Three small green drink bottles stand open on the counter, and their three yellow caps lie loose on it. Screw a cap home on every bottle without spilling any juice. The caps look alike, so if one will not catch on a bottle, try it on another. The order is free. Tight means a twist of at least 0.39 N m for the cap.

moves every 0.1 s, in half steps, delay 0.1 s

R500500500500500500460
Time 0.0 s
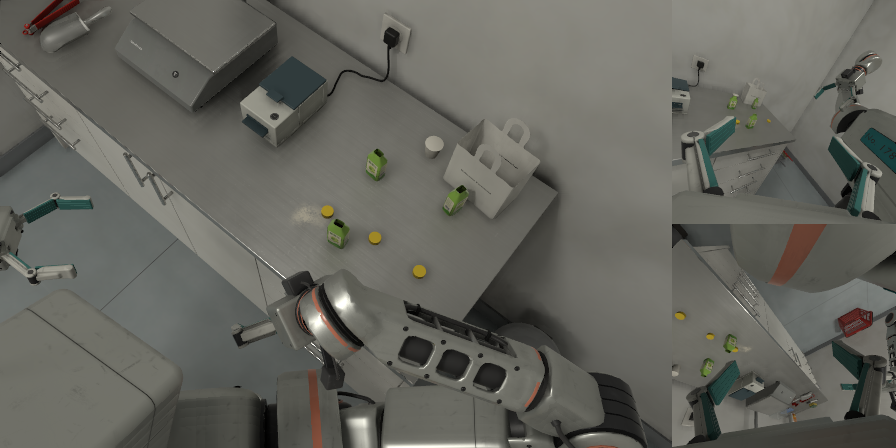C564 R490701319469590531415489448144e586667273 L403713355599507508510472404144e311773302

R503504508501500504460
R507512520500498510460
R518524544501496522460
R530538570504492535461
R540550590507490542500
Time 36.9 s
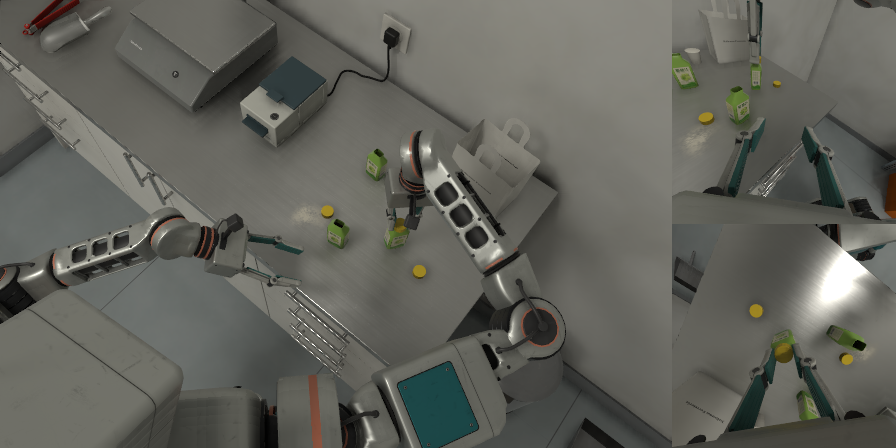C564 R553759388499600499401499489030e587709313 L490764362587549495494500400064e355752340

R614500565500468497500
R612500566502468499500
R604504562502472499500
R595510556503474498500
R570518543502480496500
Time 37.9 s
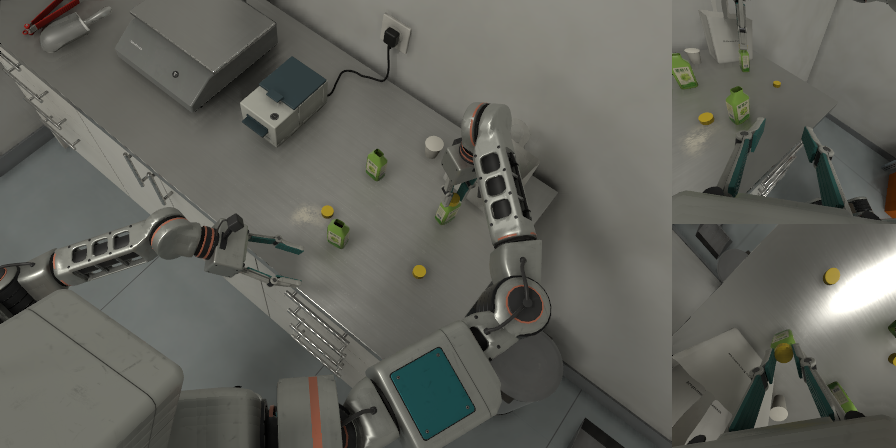C564 R581764404500600500407500464030e582708320 L490764362587549495494500400064e355752341

hold
hold
hold
hold
R499492498
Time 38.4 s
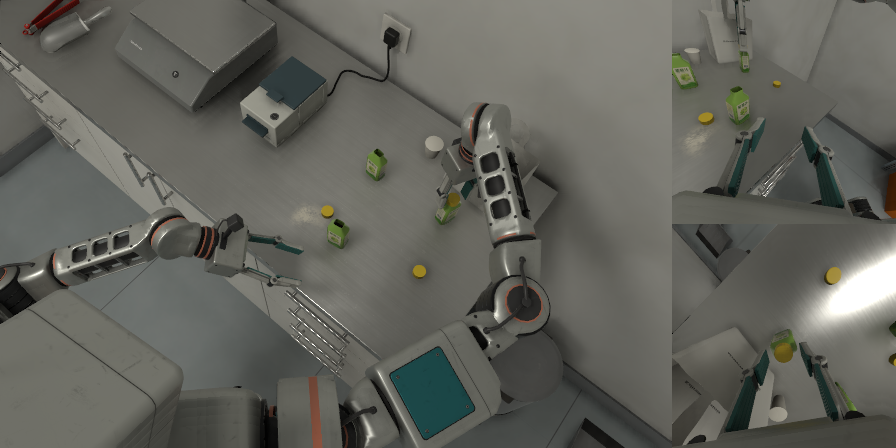C564 R581764404500600500407500463054e582708321 L490764362587549495494500400064e355752341

R499482498
R497468492506492498500
R494460485513480490500
R488470471523458480500
R480484457531440472500
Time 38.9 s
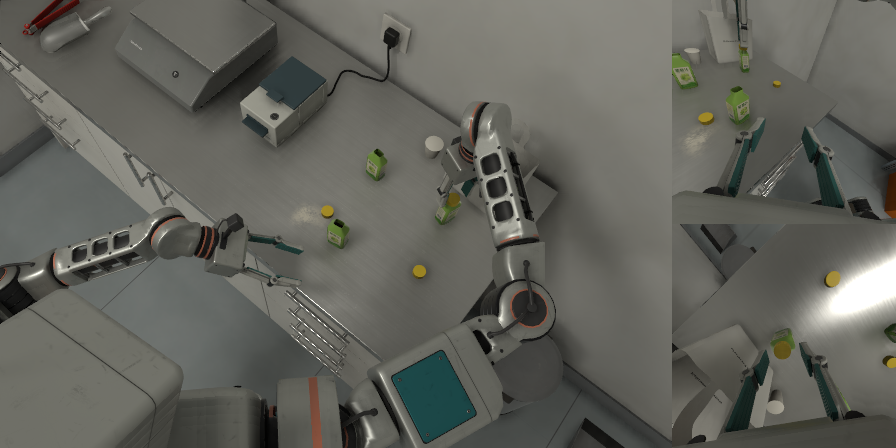C564 R580759402504600506411506455054e585707316 L490764362587549495494500400064e355752341

R474500445534422462500
R466512431532404453500
R458520421524392449500
R452528413508384451500
R450536410489380458500
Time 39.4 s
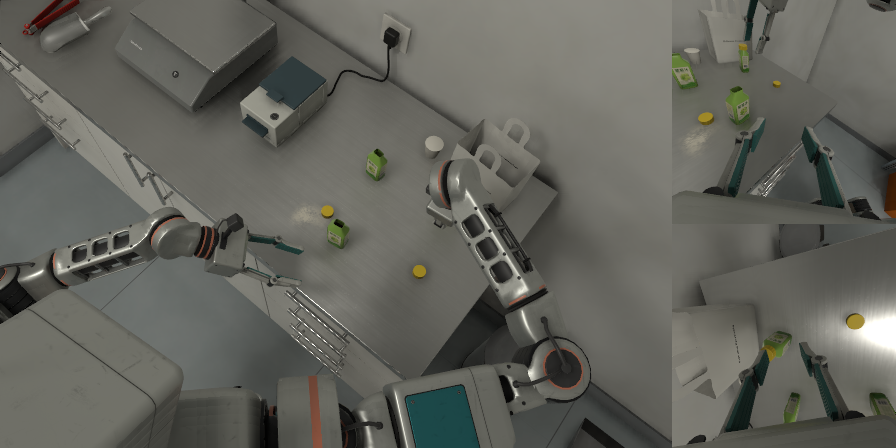C564 R573761387522591535469540414054e595709291 L490764362587549495494500400064e355752341

R453546410467380470500
R455554414450380483500
R458558417436380498500
R462554426434390509500
R468544441442412516500
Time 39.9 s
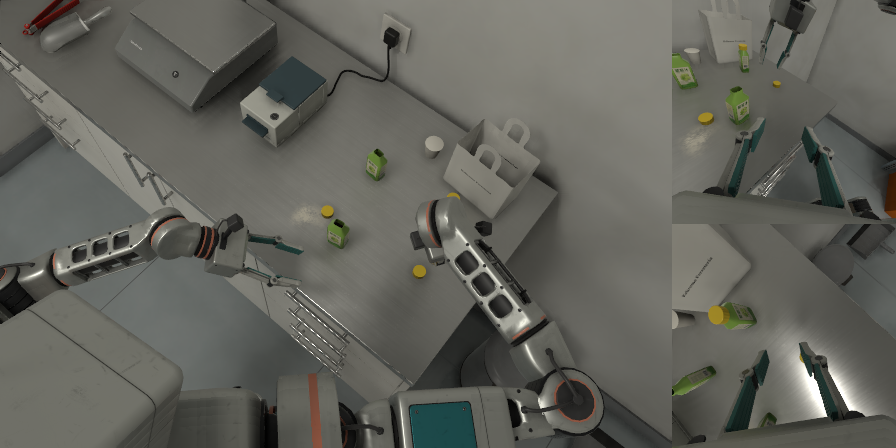C564 R565771372510598518540513409054e596709285 L490764362587549495494500400064e355752341

R478530457456438515500
R486516475474464512500
R493508488
hold
hold
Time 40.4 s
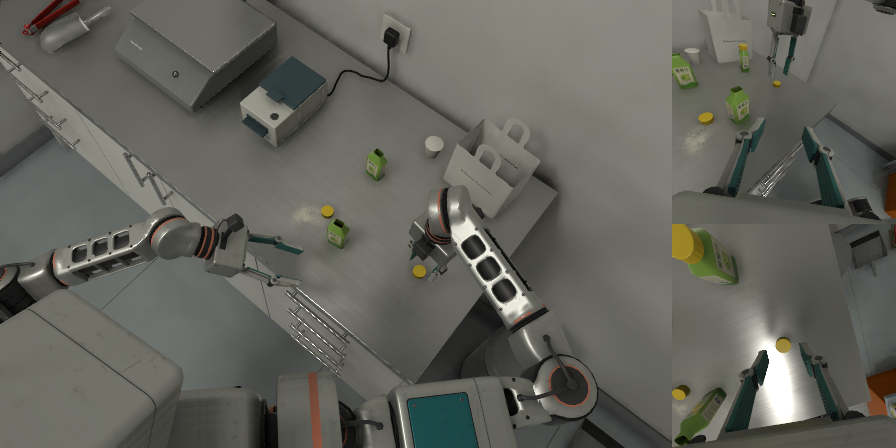C564 R562775367500600501564501423054e595710289 L490764362587549495494500400064e355752341

hold
hold
R500506500
R501512502
R500524503
R500534503
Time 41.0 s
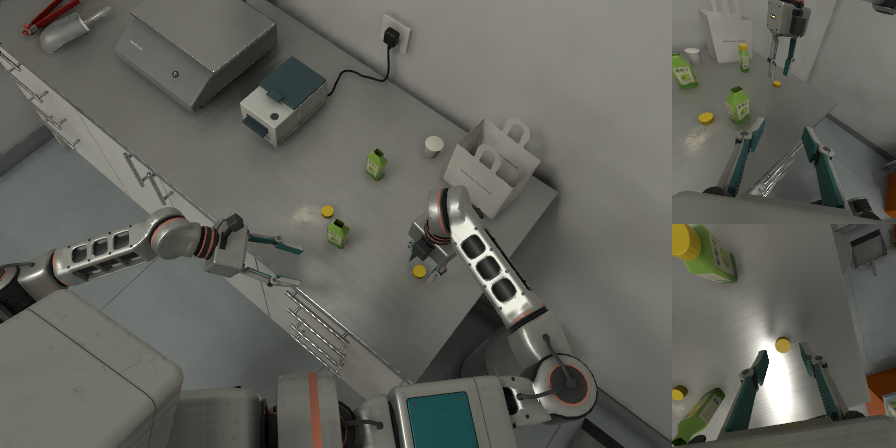C564 R562776367500600500564500423054e595710289 L490764362587549495494500400064e355752341

R500540503
R501542502
R501536502
R500528500
hold
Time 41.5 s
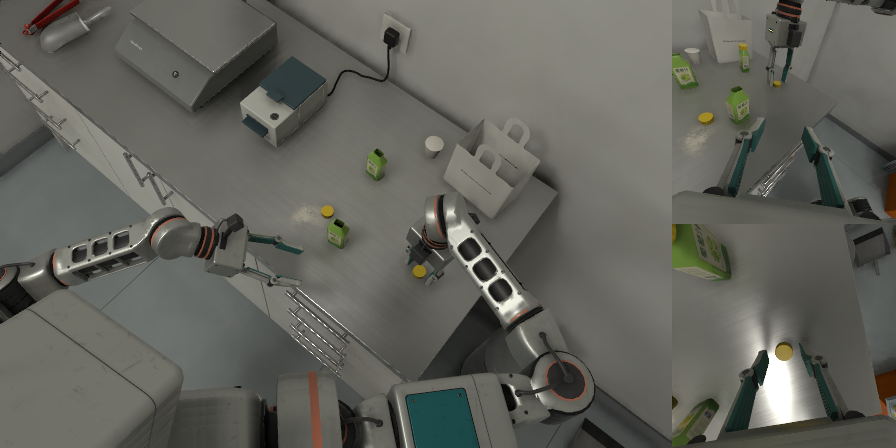C564 R562784367500600500564500423054e595711290 L490764362587549495494500400064e355752341

hold
hold
hold
R500500500500500500465
hold
hold
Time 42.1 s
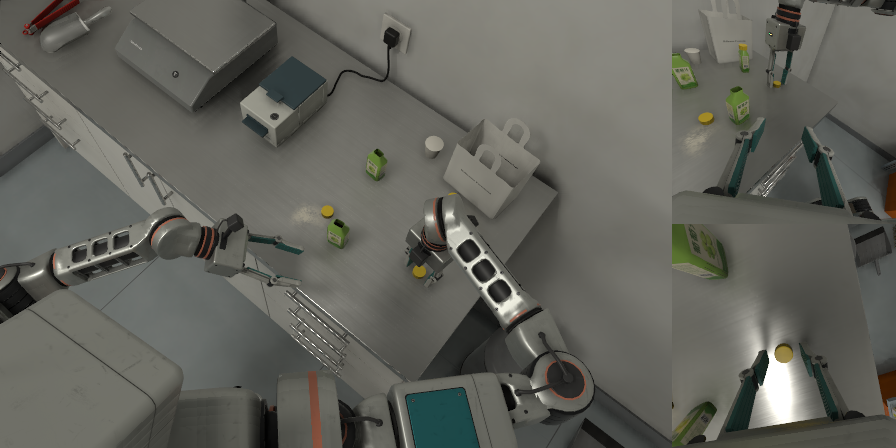C564 R562785367500600500564500423031e595711290 L490764362587549495494500400064e355752341

hold
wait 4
R500498500
R497490502
R489478506
R472456516
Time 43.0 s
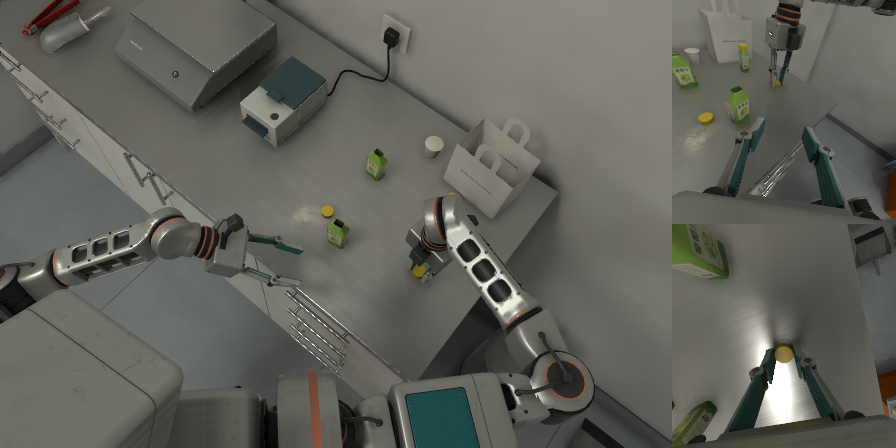C564 R561783368500600500564501423030e595711290 L490764362587549495494500400064e355752341

R452436526
R433420538e484490565
R419410546e478484581
R410406550
R407408552
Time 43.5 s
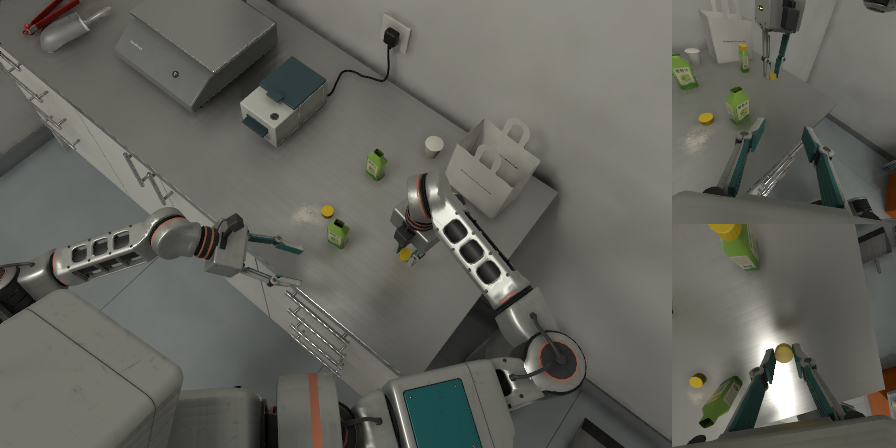C564 R547767376500600500564501423030e592710302 L490765362587549495494500400064e355752340

R399424556
R393444558
R387472560
R388490561
R404502552
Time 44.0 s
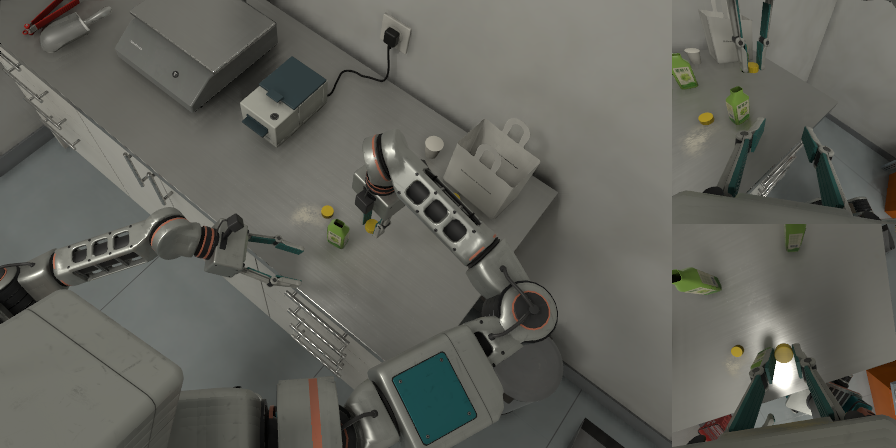C564 R526758387500600500564500423030e581706322 L490764362587549495494500400064e355752341

R427506540
R457504522
hold
hold
hold
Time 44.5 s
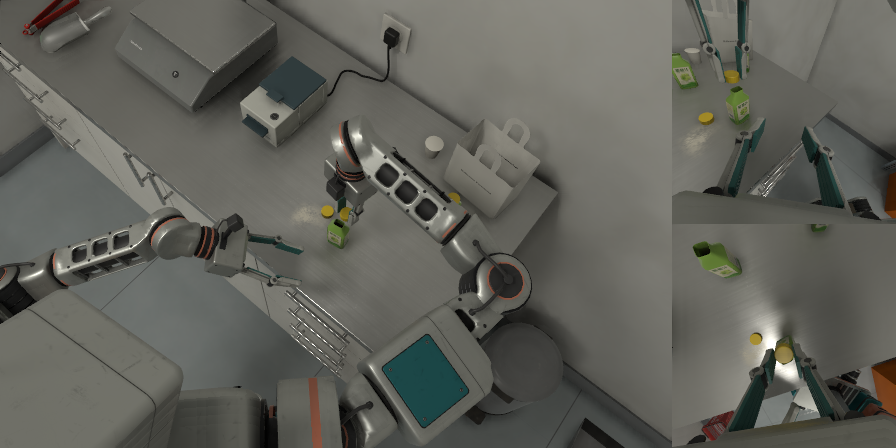C564 R519759391500600500564500423030e576707330 L490764362587549495494500400064e355752341

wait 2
R496502498
R494502495
R490504493
R488504491
R489504488
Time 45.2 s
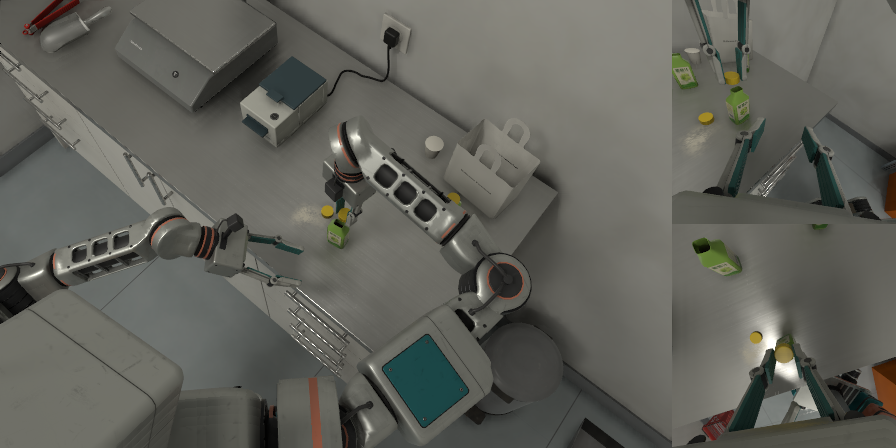C564 R518759390500600500564500423030e575707330 L490764362587549495494500400064e355752341

R489504488
R489504488
R488504491
R490504493
R494508495
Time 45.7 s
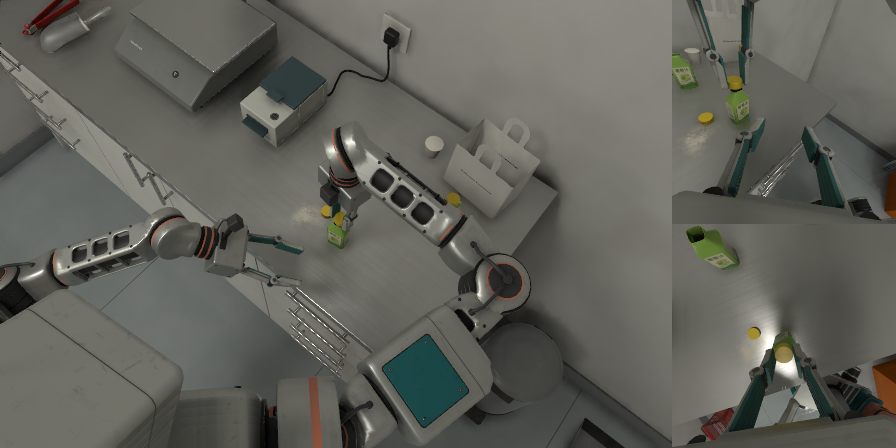C564 R516760388500600500564500423030e575707330 L490764362587549495494500400064e355752341

R496510498
R499512498
R500512500
R500512500
R500512500
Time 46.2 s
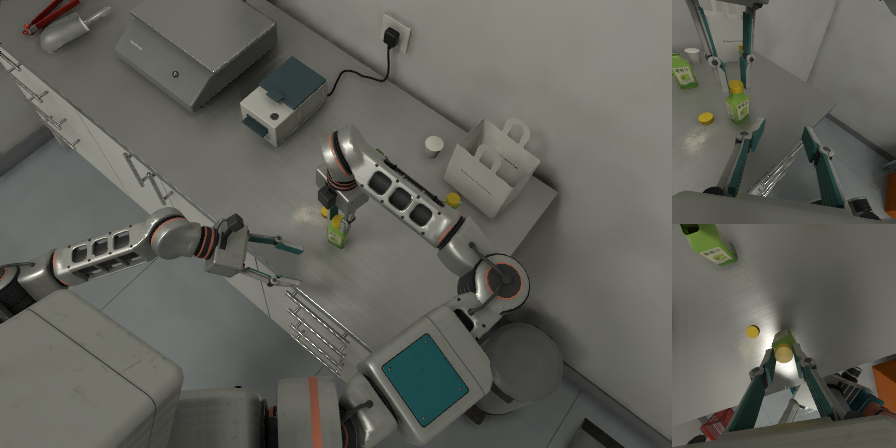C564 R515762388500600500564500423030e575708330 L490764362587549495494500400064e355752341

R500512500
R500512500
R500512500
R500510500
hold
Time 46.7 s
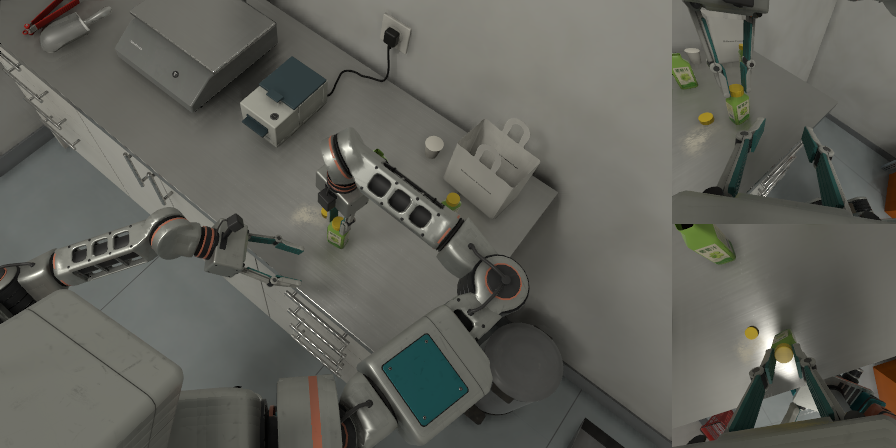C564 R515764388500600500564500423030e576709330 L490764362587549495494500400064e355752341

R500500500
hold
hold
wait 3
R500494500
R500484500
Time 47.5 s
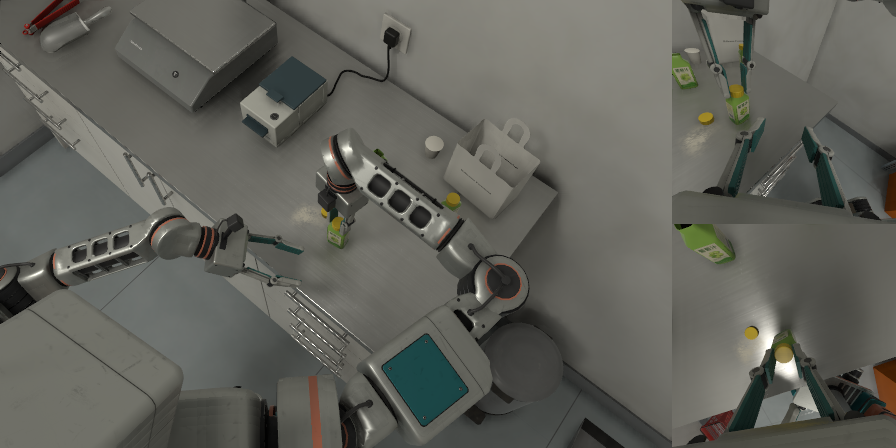C564 R515764388500600500564500423030e576709330 L490764362587549495494500400064e355752341

R502468503
R507456512
R520450533499504498500
R533454558499508498500
R548468584499512498500
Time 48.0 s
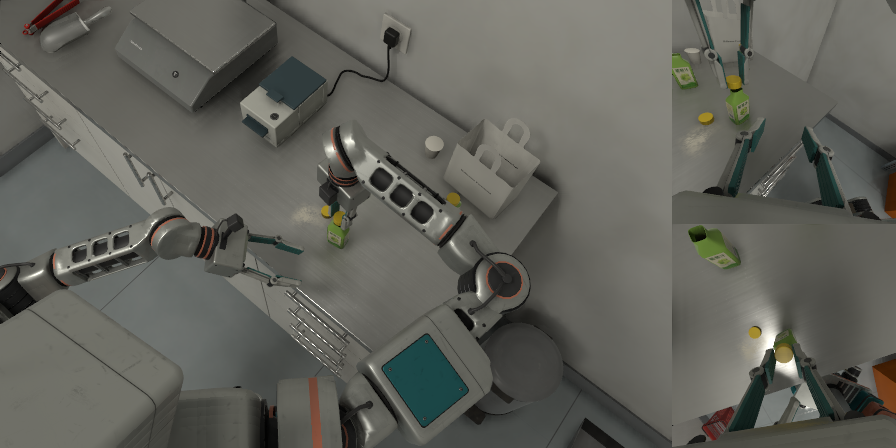C564 R517756392500600500563500422030e574705331 L490764362587549495494500400064e355752341

R560484603500514500500
R566494615502516499500
R571502622502516499500
R572504626503516498500
R571508624503514498500
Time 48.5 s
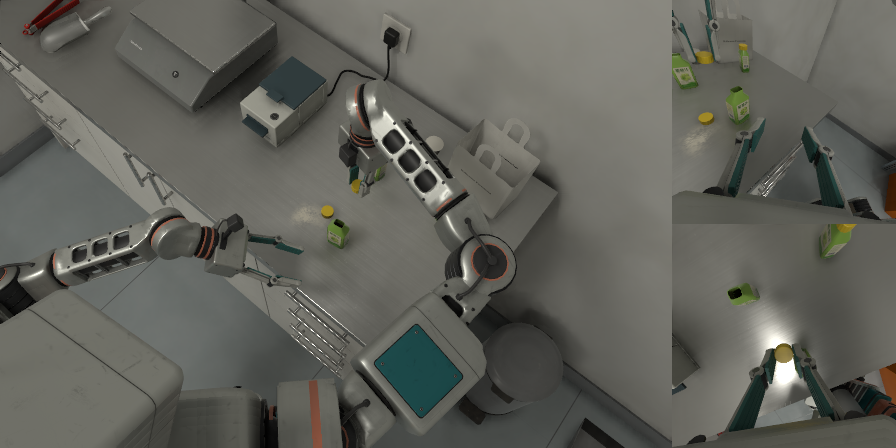C564 R528754411499600498555499417030e566702339 L490764362587549495494500400064e355752341

R569514618503514498500
R566520611503514498500
R554524592503512498500
R542522569
R526516541
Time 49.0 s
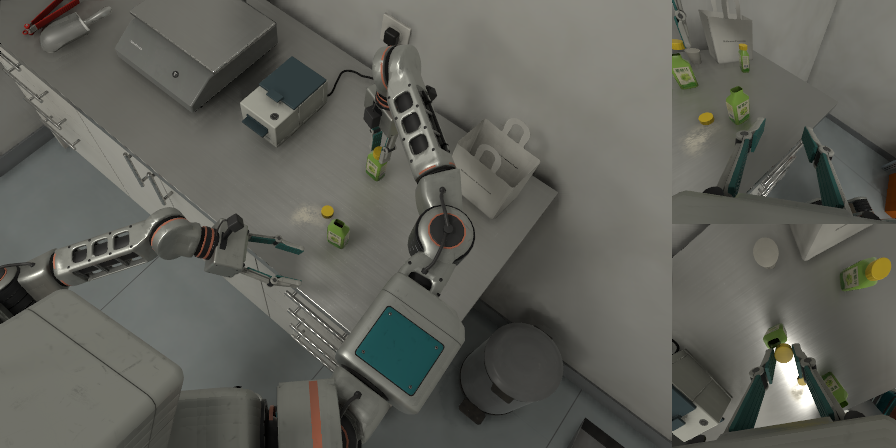C564 R541757433499600499547499412030e549701351 L490764362587549495494500400064e355752341

R514510522503502498500
hold
hold
hold
hold
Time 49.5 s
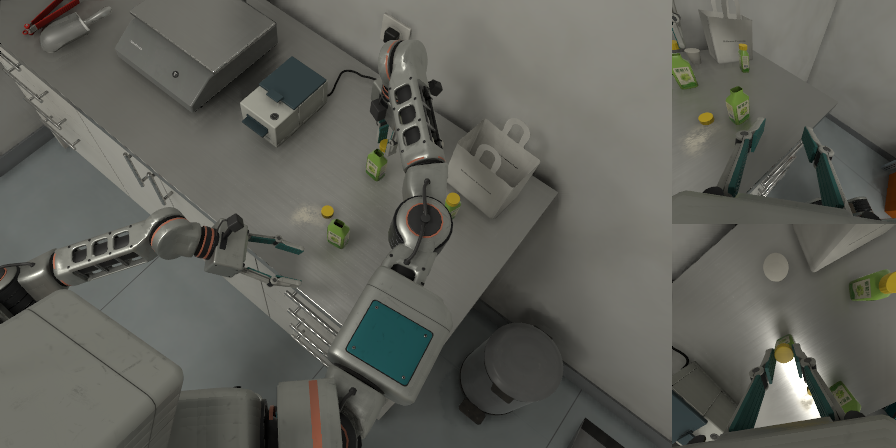C564 R543759437500600500546500411030e546702353 L490764362587549495494500400064e355752341

R499500498
R496500498
R492502496
R488502494
R487504492
R486504491
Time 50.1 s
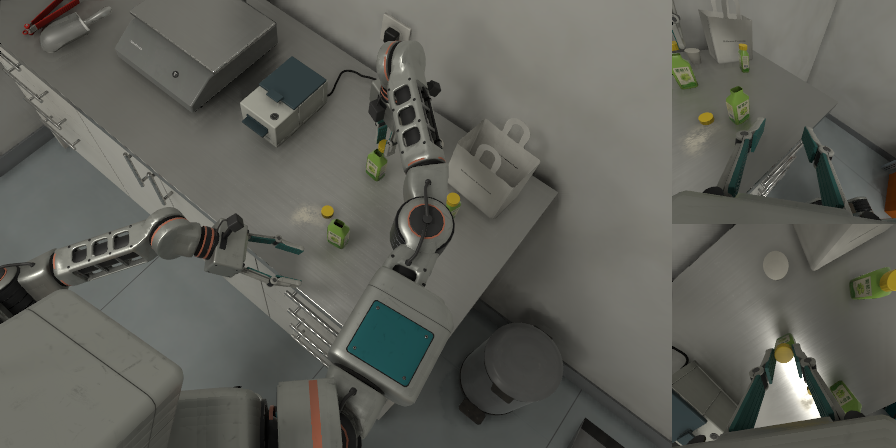C564 R542759436500600500546500411030e547702352 L490764362587549495494500400064e355752341

R488504491
R487504492
R490506493
R492508496
R496512498
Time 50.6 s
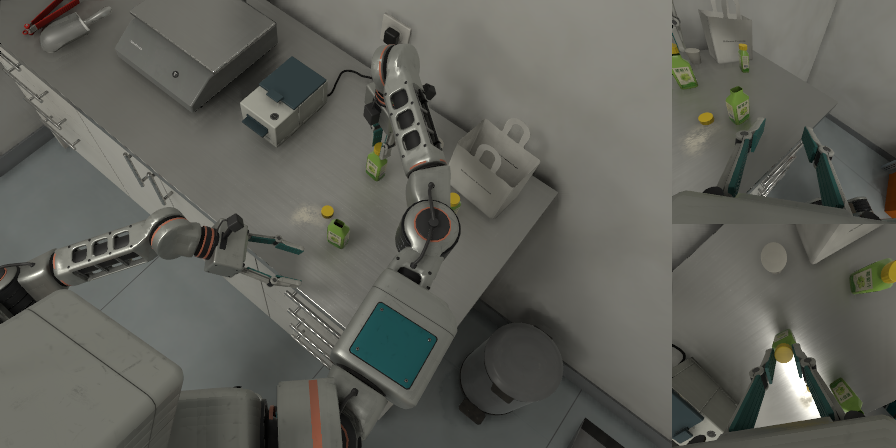C564 R540760435500600500546500411030e549703351 L490764362587549495494500400064e355752341

R497514500
R500516500
R500516500
R500514500
R500514500
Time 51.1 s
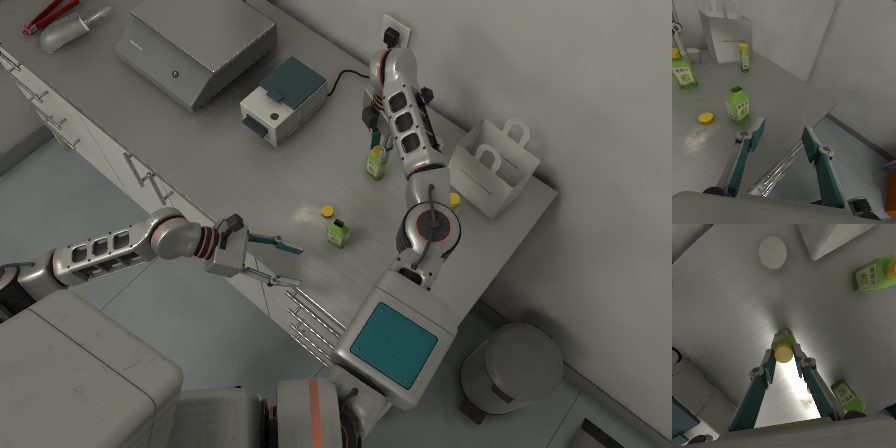C564 R539763434500600500546500411030e549704351 L490764362587549495494500400064e355752341

R500500500
hold
hold
hold
hold
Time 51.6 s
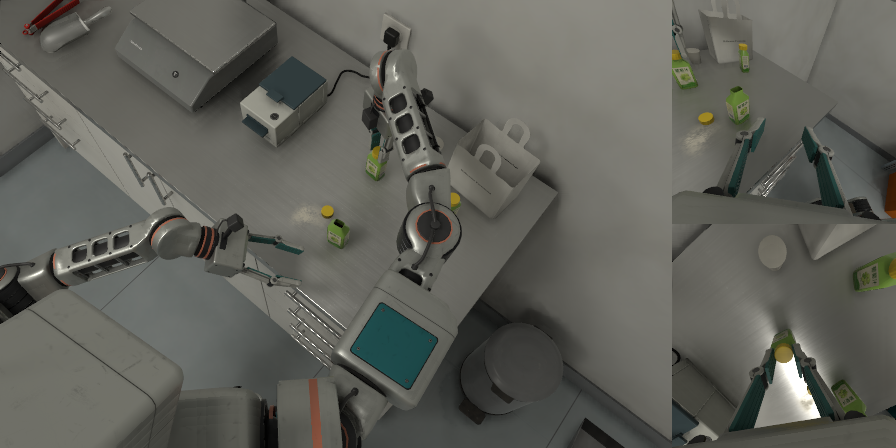C564 R539763434500600500546500411030e549704351 L490764362587549495494500400064e355752341

hold
R500500500500504500500
R500504500500528500500
R500506500500558500500
R500508500500594500500
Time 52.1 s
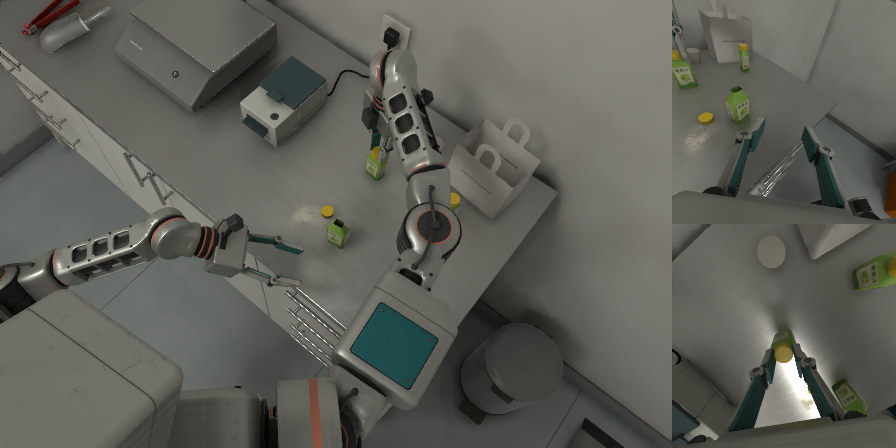C564 R539763434500600500535500406030e550704351 L490764362587549495494500400064e355752341

R501510502500620500500
R501510502500638500500
R503510500500646500500
R502510499500650500500
R502510499500650500500
